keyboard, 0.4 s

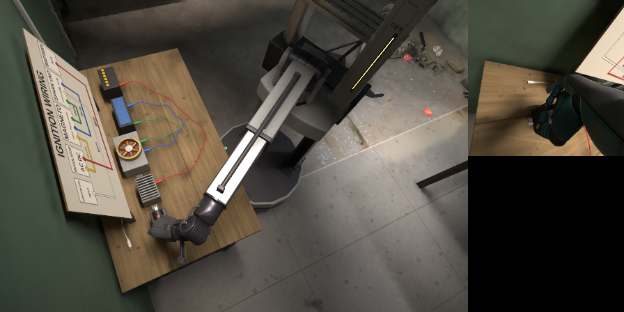R -97 1074 155, 4 100 -2, -97 4 25, 2, tips 18 32 104, 18 64 105, 6 36 87, -9 32 78, -18 32 70. Base. Camera 2019, 13 91 40, 99 -14 0

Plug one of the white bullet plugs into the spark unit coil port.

> a57 f34 s16 i1 q11 l1
